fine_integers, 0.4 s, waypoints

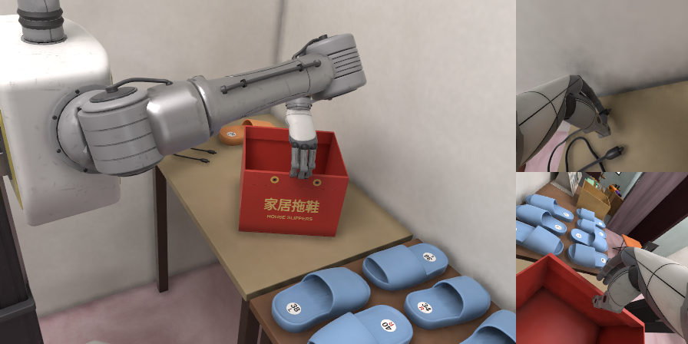R 597 -75 996, 0 0 -100, -48 -88 0, 31, tips 15 27 134, 25 75 135, 6 75 135, -11 76 131. L 556 547 798, 1 0 -100, 38 -92 0, 0, tips 18 -40 122, 19 -62 123, 7 -47 75, -11 -43 66. Base. Camera -97 -794 1619, 51 66 -55, 82 -56 9
59706,-7537,99616,30416,-7738,-25,3148,1469,2708,13425,2476,7483,13542,639,7469,13506,-1125,7559,13137,55577,54694,79850,30809,6095,78,0,1799,-4000,12152,1899,-6181,12269,674,-4670,7472,-1061,-4334,6632,0,0,0

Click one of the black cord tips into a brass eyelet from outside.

59774,-7650,96514,30429,-7733,-19,1792,1618,3409,13425,2477,6667,13546,637,6737,13509,-1123,6739,13139,55820,54052,86657,30924,5715,9,0,1975,-6135,11161,2327,-4122,11069,679,-4670,6970,-1060,-4435,6239,-14,-7,1
